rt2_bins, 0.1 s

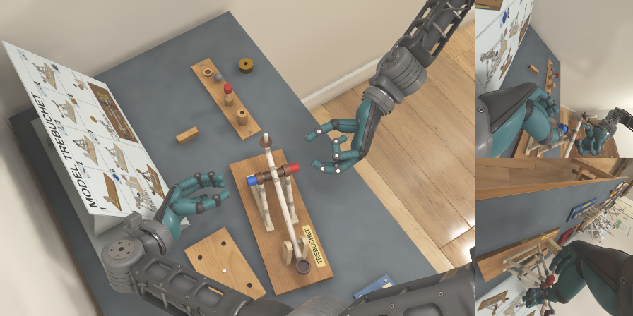R 372 9 140, 84 54 -10, -53 75 -39, 35, tips 15 22 124, 24 72 125, 6 72 125, -10 41 64. L 510 153 152, -77 -64 -1, -56 66 50, 31, tips 15 -24 124, 24 -70 125, 7 -70 125, -10 -40 65. Base. Camera 288 535 1108, 20 -42 -89, -93 -36 -4

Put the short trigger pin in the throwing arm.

0 137 123 128 132 145 115 163 128 128 128 128 128 128 128 128 128 128 128 128 131 130 131 128 128 128 174 128 128 128 128 128 128 128 128 128 128 128 129 128 128 128
